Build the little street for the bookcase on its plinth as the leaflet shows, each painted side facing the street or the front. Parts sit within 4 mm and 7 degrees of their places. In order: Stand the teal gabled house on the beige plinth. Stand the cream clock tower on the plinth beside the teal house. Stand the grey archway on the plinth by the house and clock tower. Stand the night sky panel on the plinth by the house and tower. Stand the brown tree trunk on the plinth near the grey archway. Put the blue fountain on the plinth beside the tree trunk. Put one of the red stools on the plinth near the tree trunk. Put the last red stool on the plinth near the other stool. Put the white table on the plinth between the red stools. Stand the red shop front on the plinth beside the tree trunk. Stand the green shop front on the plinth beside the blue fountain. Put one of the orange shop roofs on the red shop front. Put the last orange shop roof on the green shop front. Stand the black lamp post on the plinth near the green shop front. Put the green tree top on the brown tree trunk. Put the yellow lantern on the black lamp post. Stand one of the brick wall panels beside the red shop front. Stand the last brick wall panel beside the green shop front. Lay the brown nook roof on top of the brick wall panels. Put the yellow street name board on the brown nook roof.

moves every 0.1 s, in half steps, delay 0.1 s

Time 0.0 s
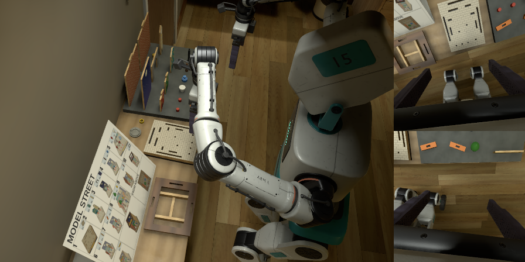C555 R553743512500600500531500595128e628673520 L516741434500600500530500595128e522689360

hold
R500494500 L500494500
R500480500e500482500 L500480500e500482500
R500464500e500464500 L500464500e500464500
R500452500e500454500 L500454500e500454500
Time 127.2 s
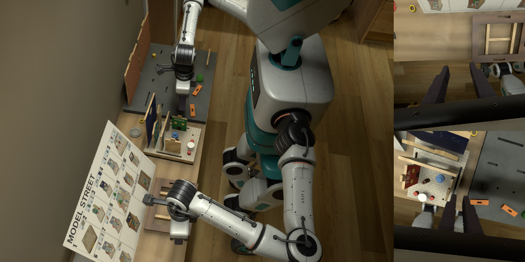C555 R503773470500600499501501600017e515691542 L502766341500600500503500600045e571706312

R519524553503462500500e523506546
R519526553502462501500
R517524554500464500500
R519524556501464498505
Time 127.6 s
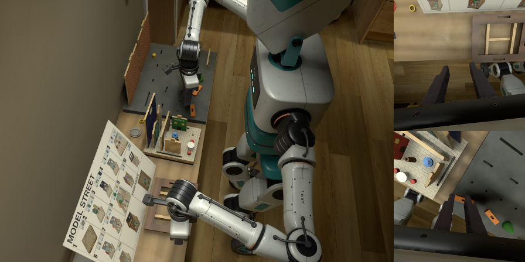C555 R507778482500600500473500596022e521693552 L502766341500600500503500600045e571706312

R517524554503464500500
R519526553503464500500
R519526553500464500500
R517524554500464500504
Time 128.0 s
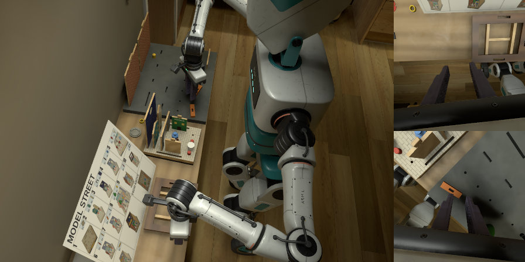C555 R511784493500600500447500585027e528697563 L502766341500600500503500600045e571706312

R517524554501464498500
R517524554501462498503e545506537
R517524554502462501500
R517524554502464501500
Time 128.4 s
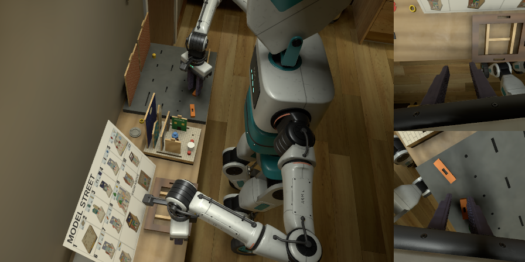C555 R515789505500600500426500567034e538700572 L502766341500600500503500600045e571706312

R517524549500468500500
R514522539500474500500
R508524526503482500500
R504524515503490500500
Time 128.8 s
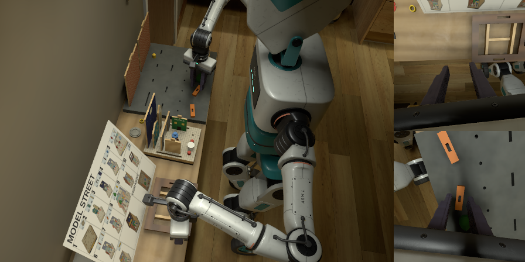C555 R518794515500600500413500549034e549703579 L502766341500600500503500600045e571706312

R501516506
hold
hold
hold
R498510499
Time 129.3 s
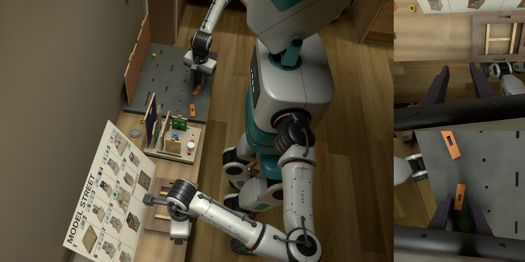C555 R519797516500600501411500546034e550704579 L502766341500600500503500600045e571706312

R498520499498500499500
R498522499
R500518500
R500510500
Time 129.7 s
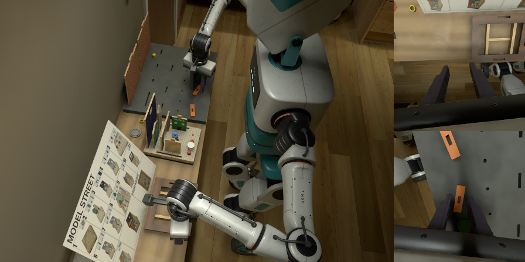C555 R518800516501600500411501546034e549706579 L502766341500600500503500600045e571706312

R500504500
hold
R500500500499500502475
hold
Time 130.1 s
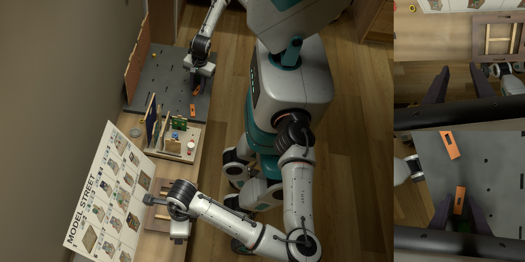C555 R518802516501600500411500546034e549706579 L502766341500600500503500600045e571706312

R500500500500500500500
hold
hold
hold
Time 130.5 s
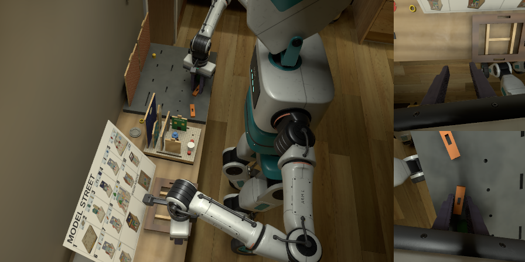C555 R518802516500600500411500546018e549706579 L502766341500600500503500600045e571706312

hold
hold
R501480496500502500500
R497460488500506500500
R488452462500518500500e468478482
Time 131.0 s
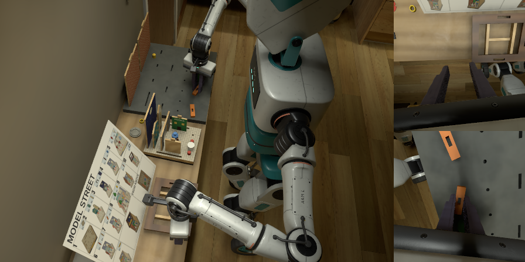C555 R518799515500600500412500547017e549706579 L502766341500600500503500600045e571706312

R482452436501530498500e436472462
R477452422501536498500e424470448
R477454422500538500500e431474442
R477454422499540502500e439474444
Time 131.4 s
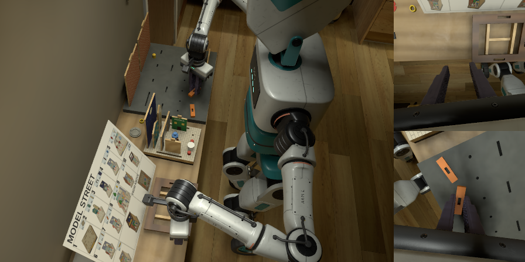C555 R514788501500600501425500566017e538700572 L502766341500600500503500600045e571706312

R479456420498540499500e443478439
R477458419498538499500e446474431
R477462419500538500500
R478466418499538502500
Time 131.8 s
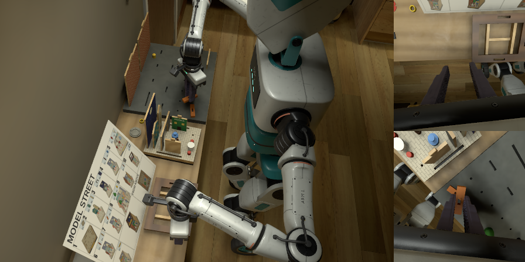C555 R509779484500600501448500585017e524695558 L502766341500600500503500600045e571706312

R476470416499538502500
R475474415497538500500
R476478414498538499500
R474484412500538500500e473486414
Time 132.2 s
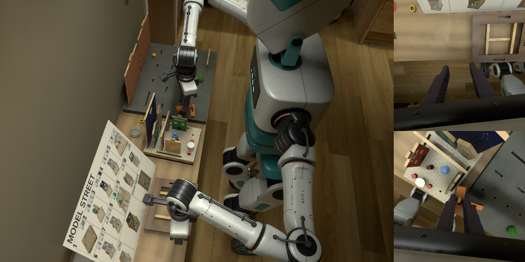C555 R503772466500600500475500597017e515691541 L502766341500600500503500600045e571706312

R476488411499538502500e479486413
R476488411499538502500
R474492412499536502500
R477502419499532502500
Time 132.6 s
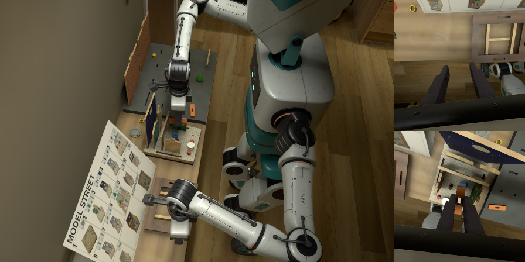C555 R498769446501600501503499600017e510689521 L502766341500600500503500600045e571706312

R481514434499528502500
R488524462498516503500
R495528486499506502500
R498518499
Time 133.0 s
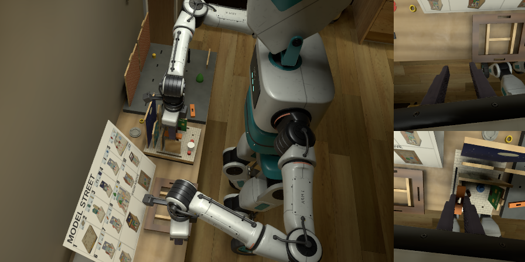C555 R494773435500600501520499598017e508691507 L502766341500600500503500600045e571706312

R500506500497500500500
hold
R499500502500500500500
hold
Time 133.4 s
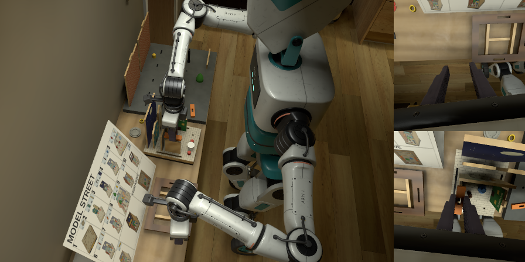C555 R494774435500600500520500598017e508693508 L502766341500600500503500600045e571706312

hold
hold
R501504498
R501510498
R501512498e500500493
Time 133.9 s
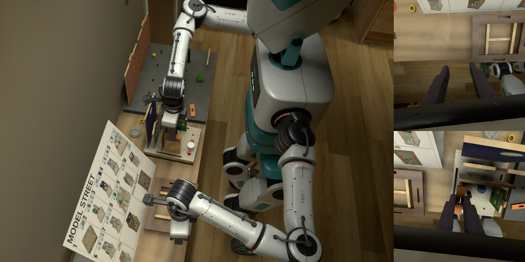C555 R494775435500600500520500598017e508693507 L502766341500600500503500600045e571706312

R500510500
R500510500
R500512500
R500512500
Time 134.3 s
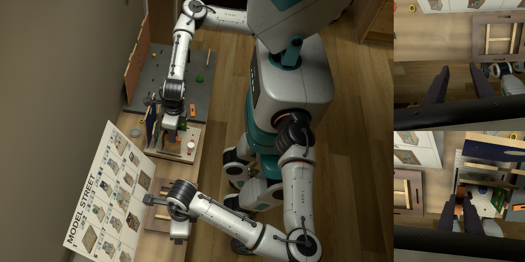C555 R494777434500600500520500598017e508694507 L502766341500600500503500600045e571706312

R500510500
R500510500
R500510500
hold
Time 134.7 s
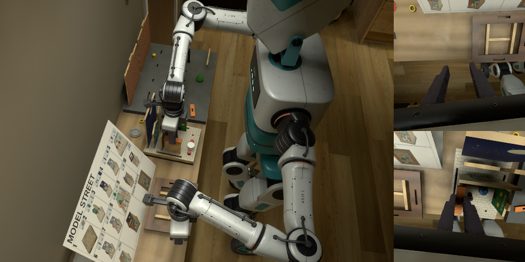C555 R494780434500600500520500598017e507695506 L502766341500600500503500600045e571706312

R500506500
hold
hold
R500504500
R500502500500500500510
R500502500500500500509
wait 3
